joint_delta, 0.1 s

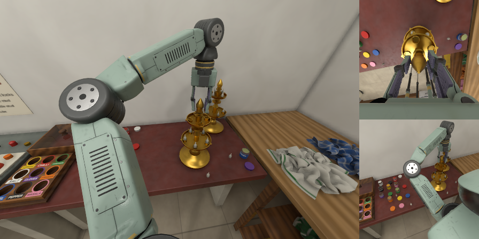R joints -17 121 71 85 58 109 -53, 615 -268 324, 0 0 -100, -44 -90 0, 39. Torso joints 599. Base. Camera 238 -32 566, 76 -29 -58, -36 -93 0

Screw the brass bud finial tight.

R499500499501500499249500 B500500500
